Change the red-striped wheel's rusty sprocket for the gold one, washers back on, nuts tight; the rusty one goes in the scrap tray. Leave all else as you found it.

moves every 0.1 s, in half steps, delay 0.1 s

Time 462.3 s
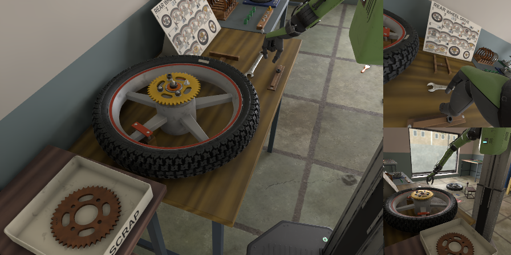C545 R573673516492599492441502580015t515526624i515568626m506543574r490541566e630567477

R553540521524492473500
R529534511520494479500
R509528501513496487500
R499516497507498493500
hold
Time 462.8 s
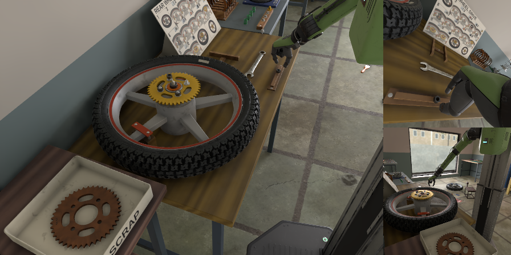C545 R584682520510599508436500577015t515526624i515568626m506543574r490541566e632578469

hold
hold
R494510499505508496500
R490520496507514493500
R490526496504510493500
R494524499502504497500
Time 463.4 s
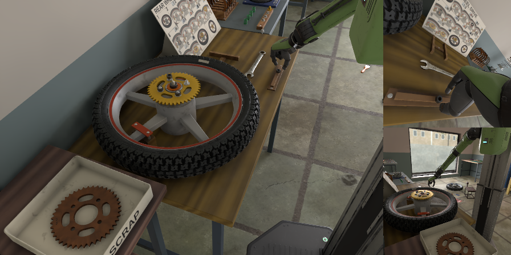C545 R582685520514598511441500580015t515526624i515568626m506543574r490541566e631585465

R497520498
R498514499
R500508500
hold
hold
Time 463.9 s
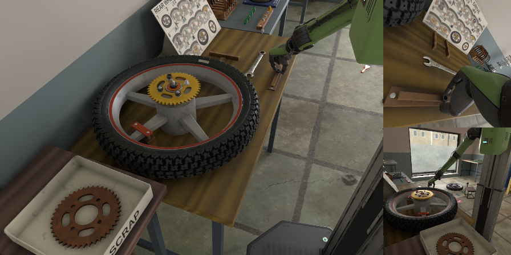C545 R582690519515598511441500581015t515526624i515568626m506543574r490541566e629588463

Rt500504500i500495500
Rt500505500i500494500
Rt500505500i500494500
Rt500504500i500494500
Rt500504500i500494500
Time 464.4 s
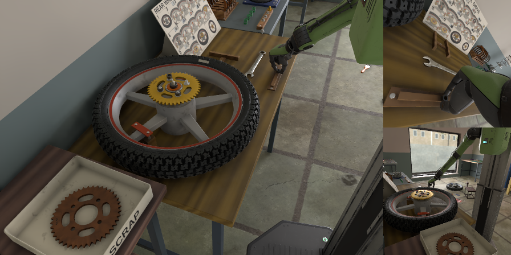C545 R582689519515598511441500581007t515531624i516562626m506543574r490541566e629588463

Rt500502500
Rt500504499i501495498
Rt501508497i502491496m500500497r500500498
Rt501512496i502489496r500500497
Rm500500497
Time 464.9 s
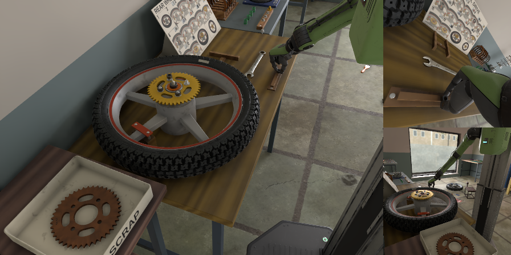C545 R582689519515598511441500581005t515531624i516559625m506544573r490541565e629588463

Rt501512497m500500497r500500497
Rm500500497r500500497
Ri502489496m500500497
Rm500500497r500500497
hold
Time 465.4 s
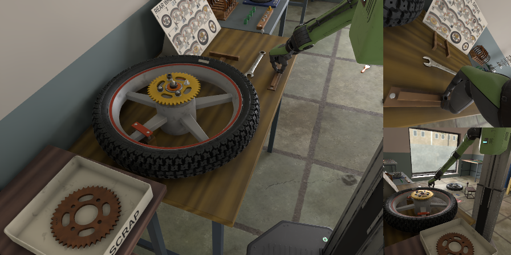C545 R582689519515598511441500581004t515532624i516559626m506544568r490541560e629588463

Rm500500497r500501497
R500496500
R500490500m500500497
R500482500t502512496m500501498r500501499
R498478499501498498500
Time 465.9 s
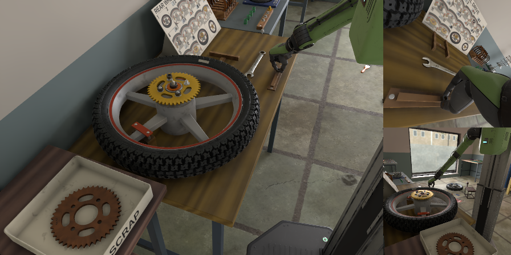C545 R582688520515598511441500581004t515532624i517559625m506544564r490542557e629587464

R495470497501496498500
R489464491501494498500
R477458481501494498500
R461456471501494498500
R446452462503492499500
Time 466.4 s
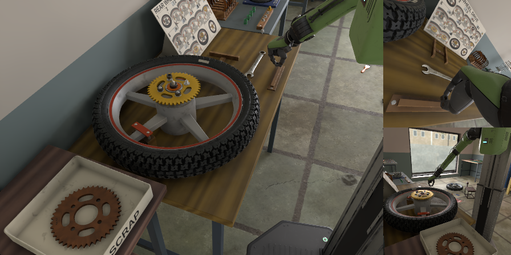C545 R578679517516598513438500578005t515533624i517559625m506545563r490542556e632579469

R438452455503490499500
R430450450503490502500
R426450445503490502500
R423452443506488501500
R423454443506488501500
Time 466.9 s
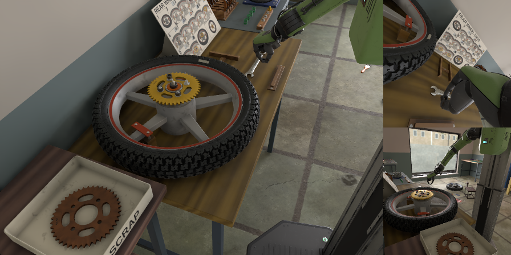C545 R558665503514597518430497572005t515533624i517559625m506545563r490542556e629575473

R421458442505486503500t503511497i501489496m500500499r500501499
R418458442505486503500
R417460444505486503500
R417462444503486502500
R415466443501484503500
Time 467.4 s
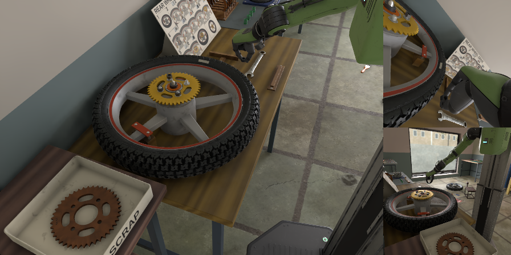C545 R538655490510597524423492563005t517532624i516559625m506545562r490543555e625586467

R414466442501484503500
R414468442499484502500t500511497
R412470441497484501500
R411474443496482500500
R413478444496482500500
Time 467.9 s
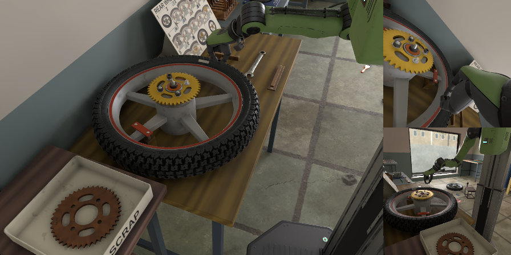C545 R512645474505597524414492550005t516532624i516559625m506545562r490543555e605609449

R418484447494484499500
R426488449493484496500
R436496456493484496500
R446504462495486497500
R458510469495488497500
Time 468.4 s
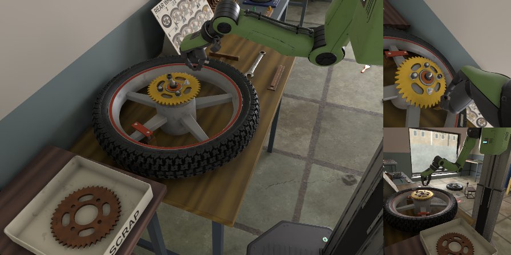C545 R495643462505598520408497538005t516532624i516559625m506545562r490543555e587616438

R467516477495490497500
R482522487498494496500
R494524494499496497500
R499514497
hold
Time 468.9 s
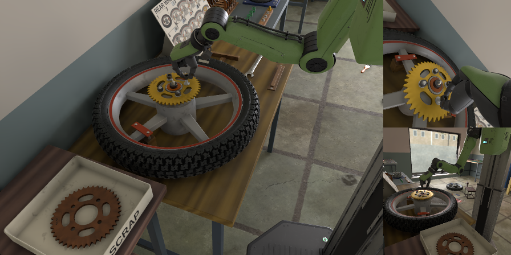C545 R489648458507598518405500532005t516532624i516559625m506545562r490543555e579617432

R500500500
hold
hold
R500506500
R500510500
R500512500t500512497
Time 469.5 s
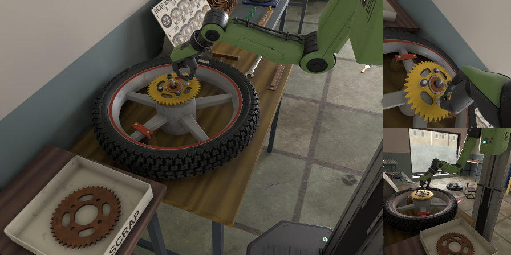C545 R489649458506598518405500532005t516532624i516559625m506545562r490543555e580617432

R500510500500500500500
R500510500
R500508500
R500506500
R500504500499502502500
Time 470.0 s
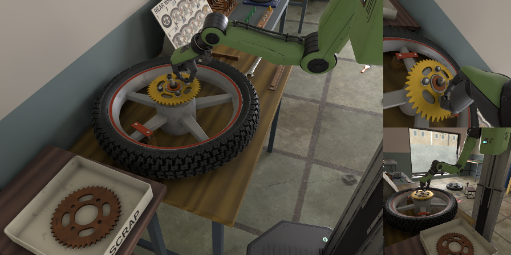C545 R489651458506598518405500532005t515532624i516559625m506545562r490543555e580618431

R500504500493512503500
R501504503488522504500
R500504504484528507500
R501504503483528508500
R502504504483530508500
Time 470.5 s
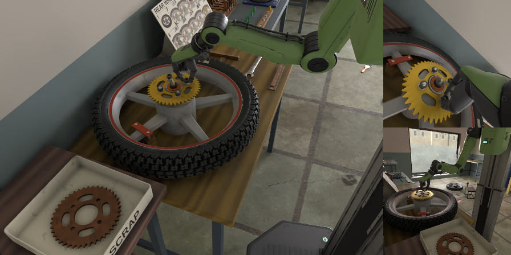C545 R489651458504600508411500546005t513532624i516559625m506545562r490543555e580617432

R502504504485528509500t503509498i501492498
R503502502490518505500t501503499i500497499
Rt501499500i500501500
R502502501501500498500t500497500i500501500
R500502500504496498500t500499500i500499500
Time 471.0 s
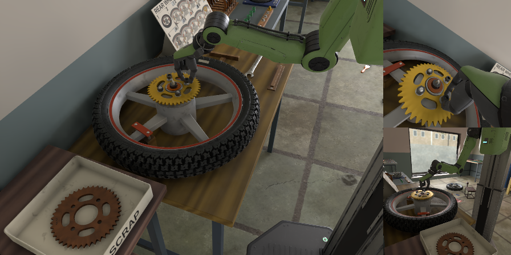C545 R489651458499600499420500560006t513532624i516561625m506545562r490543555e581617433

R497500501504492498500t500499500i500500499
R494500501505490496500t501494500i500506499m500500502r500499502
R492500502507488497500t502486500i500518499r500499505
R490500501507488497500t502484500i500517501m500500505r500499506
R490500501507488497500t501490500i499511501m500500506r500499505
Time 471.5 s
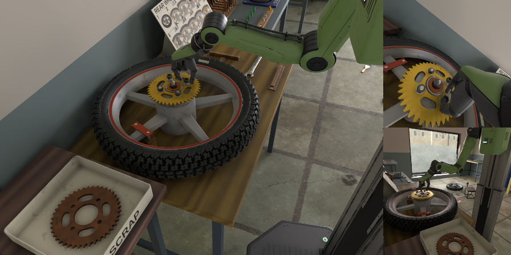C545 R488652459502600504415500553022t514522624i516572625m506545564r490542559e580617433

R492500502507490497500m500500506r500499505
R492500502505490496500m500500506r500498504
R492500502505490496500m500499505r500499503
R492502502504492498500r500499502
R492500502
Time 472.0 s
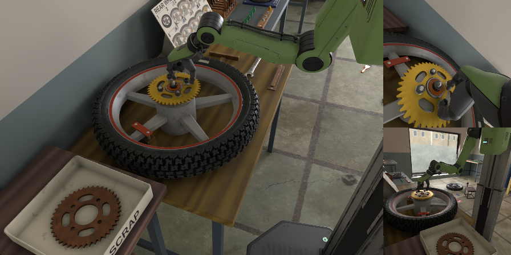C545 R486652460505599509410500544032t515515624i515578626m506544574r490540565e577617432

R488500497499500502500
R482500491496500502500
R475500494i500503500
R474500500i501504499
R475500510i500506500
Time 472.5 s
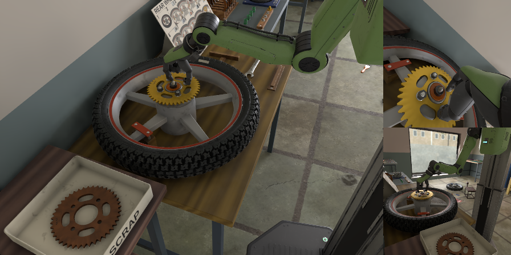C545 R481652458504600508410500544031t515513624i516574625m506543574r490540566e573616431

R480502518t500502500i500508500
R490500524503500499500i499508500
R498500527504500498500t499504500
R509502524504500498500t496504500i498504500
R516502519504500498500i499500500
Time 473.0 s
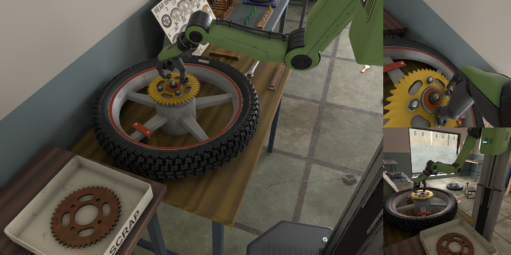C545 R478652462505599510410500544032t521516625i515583625m506544574r490540566e570615433

R524502510504500498500t492499500i500497501
R528502501t493495500i500496501
R527504491t495492500i500496500
R522504483498500499500t498490500
R516504477497500501500t501489500i501494499
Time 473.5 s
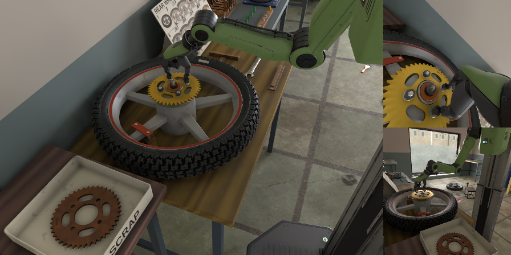C545 R483651464505599512410500544028t510521624i514584626m506544574r490540566e574615434

R509502475497500501500t503491501i502492500
R498502473496500502500t505495501i504489500
R486502473496498502500t504501500i504490500
R476502483t503504500
R473502495498498499500t501504500i501502501
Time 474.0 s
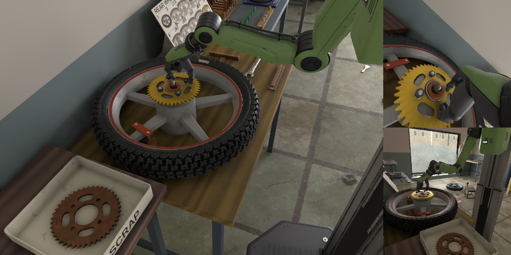C545 R483652459503600509410499544032t514511624i516573625m506543574r490540566e575617432

R476502509i499504501
R481500516t500505500i499506501
R486500522503500499500t499504500i498508500
R494500529504500498500i498508500
R505502534507500497500t497502500i498507500
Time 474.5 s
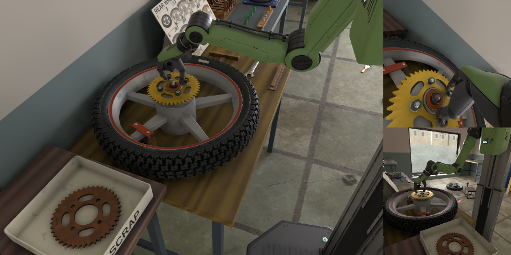C545 R478652461504599509410500543029t517516625i516577625m506544574r490540566e569615432

R518502532507500497500t498500500i498503500
R532500520507500497500i500499500
R537496509t500498500
R525496501504500498500i501497500
R509498501501500498500
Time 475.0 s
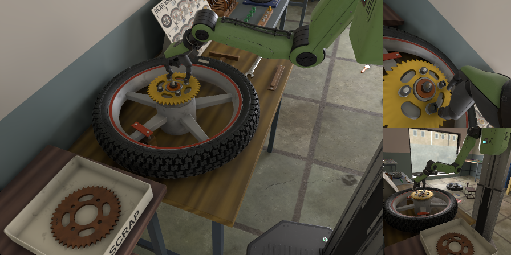C545 R484652467506599514410500544031t514516625i515580625m506544574r490540566e574615436

Rt500499500i500499500
hold
R498500499
R495500490497500501500
R493502481496500502500
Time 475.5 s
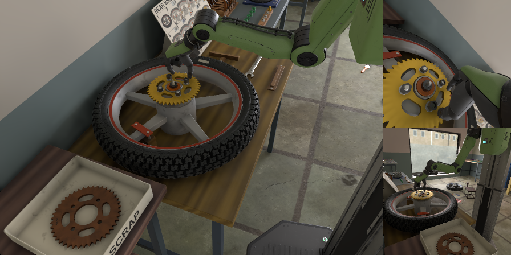C545 R484652467507599514410500544031t515515625i515579625m506544574r490540566e574615436

R499504478496500502500
R509502477496500502500
R509500477496500502500t502499500
R503500476496500502500t503499500
R491500476494500501500t504499500i502498500
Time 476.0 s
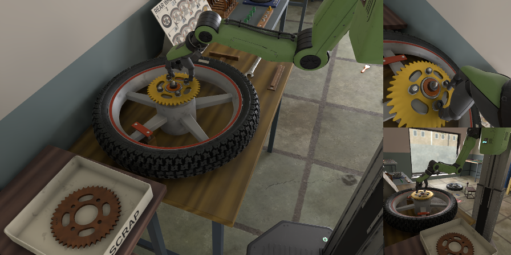C545 R485652462505599510410500544032t514514624i514578625m506543574r490540566e576616433

R482502480
R476502490497498501500t502501500
R474502500i501504500
R476502509t500502500
R478502517t499503500i500509501
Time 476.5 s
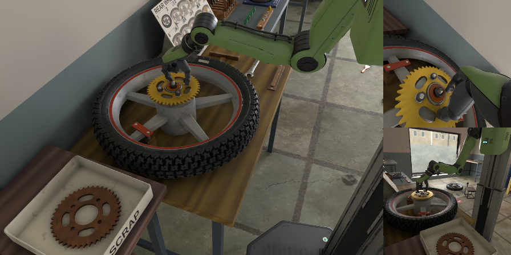C545 R481652459504600508410500544031t517512624i517572625m506544574r490540566e573616432

R484502523503500499500t499504500i499511501
R493500526504500498500t498505500i498511501
R507500528504500498500t497505499i498509500
R516500524504500498500t494504500i498504500
R523502512503500499500t491500500i499499500
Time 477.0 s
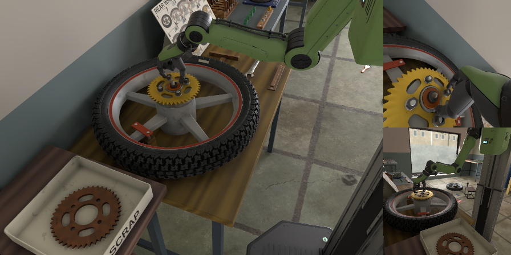C545 R479652463505599511410500544029t521520624i516584626m506544574r490540566e570615433

R528504501503500499500t492496500i499496500
R525504490t494492500i500495500
R519502484500500500500t498490501i500495500
R513502480497500501500t501490501i501494500
R505500477497500501500t504492501i502493500
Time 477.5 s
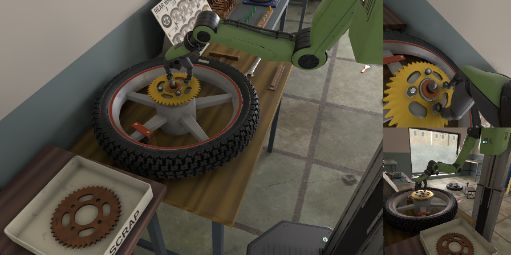C545 R484652463505599511410500544032t509516624i513583625m506544574r490540566e575616434

R496502476497500501500t504497500i503492500
R485502479496498502500t504501500
R477502488t502503500
R475502499i501504500
R476500509t501505500i500505500
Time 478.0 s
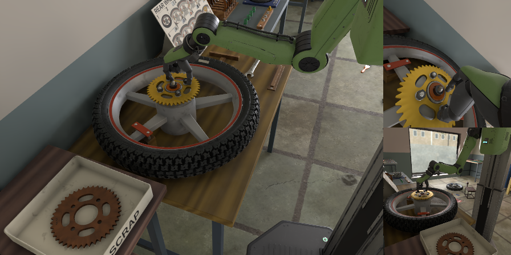C545 R482652459504600509410500544032t514511624i516572625m506544574r490540566e574616432

R479500515t501506500i499507500
R485500521503500499500t500507500i498510501
R492500528504500498500t499508500i498512501
R504502531504500498500t498507499i498512501
R516502527504502498500t496504499i497509500
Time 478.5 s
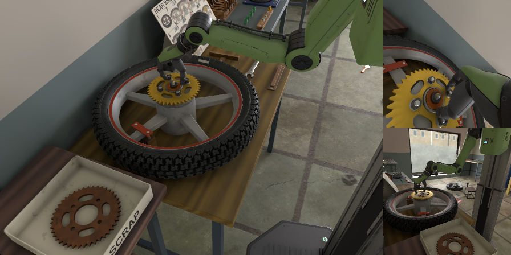C545 R478652461505599510410500543030t519517625i517579626m506544574r490540566e570615432

R526502516503500499500t494500499
R528502501503500499500t494496500i499498500
R523502489t496493501i501495500
R519502484500500500500t499490501
R513502480497500501500t501489501i501494500
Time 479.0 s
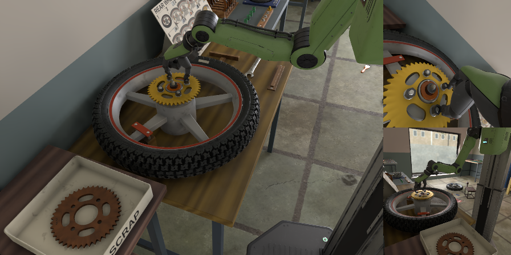C545 R483652464505599512410500544026t511523623i514584625m506544574r490540566e574616434

R508502476t503490501i502492500
R497502475496498500500t505492501i503490500
R486502473497498501500i504489500
R477500481497498501500t502501500
R473502495t501504500
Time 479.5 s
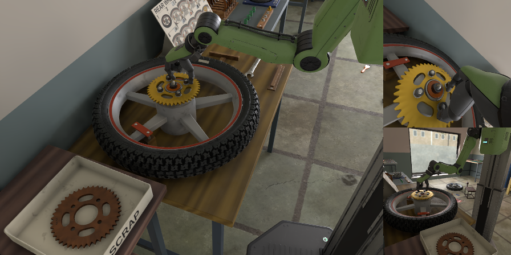C545 R483652459504600509410500544033t515510625i516573625m506543574r490540566e574616432

R478502510t500504500i500503501
R482500517t500505500i500505501
R489500521503500499500i499509501
R496500526506500499500t498507500i498511501
R505502529t497506499i498512500
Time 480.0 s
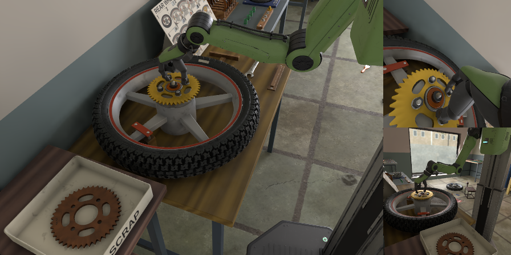C545 R479652460505599509410500544030t518513625i518571625m506544574r490540566e570615432

R515502528506502499500t495505499i496510500
R526504519t492501499
R529502502t493497500i498499500
R523502489501498498500t495493501i500496500
R518500483500498500500t499492501
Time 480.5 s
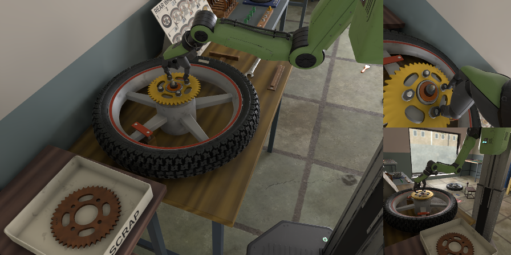C545 R483652464505599511410500544028t512521623i514583625m506544574r490540566e573615434

R510500480497500501500t501493501i501495500
R504500479t503495500i502494500
R494500475494500501500t504497500i503493500
R484502476t503500500i503495500
R476502485497498501500t503502500i503499500
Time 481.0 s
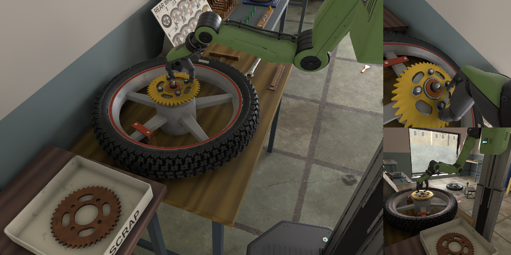C545 R484652460505600509410500544032t513512624i515574625m506543574r490540566e575616432

R473502498i502502500
R475500510t502503500i501504500
R478500517t500505500i499506501
R484500523503500499500t499505500i499508501
R492500528506500499500i498508501
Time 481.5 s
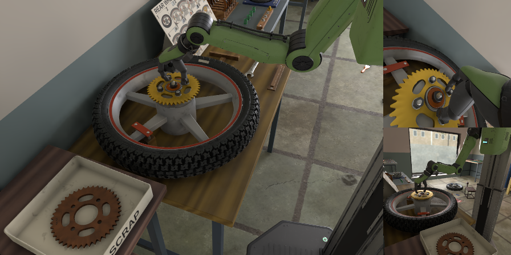C545 R478652461505600509410500544030t518515624i517576625m506544574r490540566e569615432

R505500534507500497500t497502500i498506500
R518500532507500497500t495501500i498502500
R531500522506500499500t497499500i499499500
R537496509506500499500t500498500i500498500
R525496501i500498500
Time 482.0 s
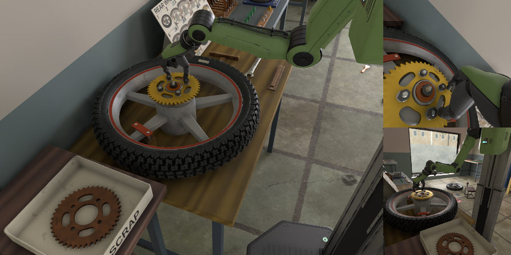C545 R483652467507599514410500544030t514517624i515580626m506544574r490540566e574615436

hold
Rt500499500
hold
R498500499
R496500491497500501500
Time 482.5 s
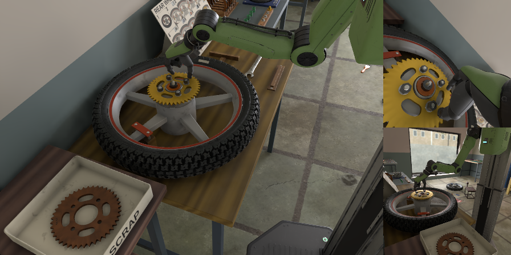C545 R484652467507599514410500544031t515515624i515579626m506544574r490540566e574615436

R493502481496500502500
R499502478496500502500
R509502477497500501500
R509500477497500501500
R500500477496500502500t502500500i501499500
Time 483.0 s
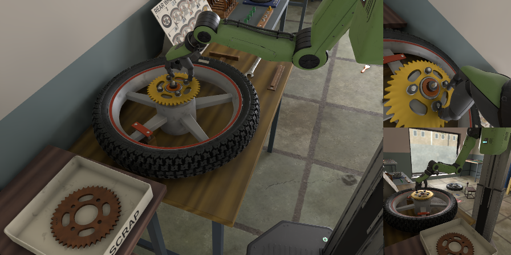C545 R485652463506599512410500544032t514515624i514579626m506544574r490540566e575616434

R490500478496500502500t502500500
R481500481496500502500
R476500490t503501500
R473502498i501504500
R474502508t502504500i501507500
